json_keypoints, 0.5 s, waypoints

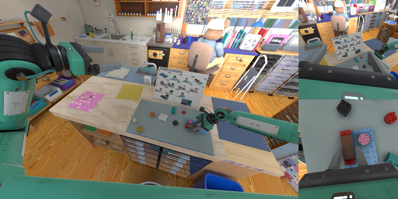R 537 -301 51, 12 46 -88, 97 -26 0, 37. L 484 169 552, 72 -65 -26, -69 -70 -17, 110. Base. Camera 137 4 696, 71 4 -70, 6 -100 0
{"right": {"points": [522.6, -356.0, 156.4, 510.1, -293.8, 50.7, 564.8, -308.3, 50.9]}, "left": {"points": [398.1, 246.8, 582.7, 439.5, 123.6, 541.0, 529.3, 215.1, 562.8]}, "base": [0.0, 0.0, 0.000]}

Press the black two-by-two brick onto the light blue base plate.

{"right": {"points": [521.6, -330.4, 180.5, 518.4, -267.0, 74.8, 570.3, -289.5, 74.8]}, "left": {"points": [398.1, 246.8, 582.6, 439.5, 123.6, 540.9, 529.3, 215.0, 562.7]}}
